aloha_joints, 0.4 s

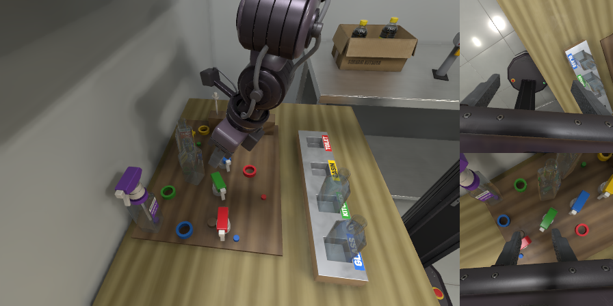R joints 99 68 -117 86 -74 -19 7, 483 -534 217, 8 -40 -91, -98 -19 0, 46. L joints 146 -8 -135 99 -28 48 -159, 441 -51 386, 0 0 -100, 0 -100 0, 110. Torso joints 922. Base. Camera 723 -284 562, -52 -49 -70, -67 74 -2
[2.550, -0.136, -2.348, 1.723, -0.497, 0.834, -2.776, 1.00, 1.731, 1.188, -2.050, 1.499, -1.295, -0.338, 0.122, 0.42, 0.922, 0.000, 0.000, 0.000]

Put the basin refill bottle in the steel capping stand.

[2.550, -0.135, -2.348, 1.723, -0.497, 0.835, -2.776, 1.00, 1.677, 1.206, -2.071, 1.290, -1.190, -0.438, 0.001, 0.42, 0.922, 0.000, 0.000, 0.000]
